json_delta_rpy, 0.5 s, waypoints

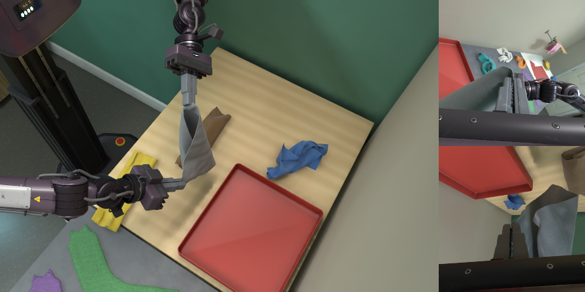R 535 -88 1030, 45 68 -59, -88 43 -17, 2. L 489 40 1211, 52 -80 -31, -49 -57 65, 2. Base. Camera 817 -381 1957, -24 42 -88, 85 53 2

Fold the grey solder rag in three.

{"right": {"position": {"x": -0.7, "y": -37.9, "z": 26.9}, "rotation": {"roll": -12.9, "pitch": -2.6, "yaw": 1.0}, "grip": 0.00}, "left": {"position": {"x": 9.8, "y": -1.2, "z": -6.8}, "rotation": {"roll": 2.6, "pitch": -9.9, "yaw": -10.3}, "grip": 0.00}, "base": {"forward": -0.1, "left": -0.2, "turn_left": 0.0}}
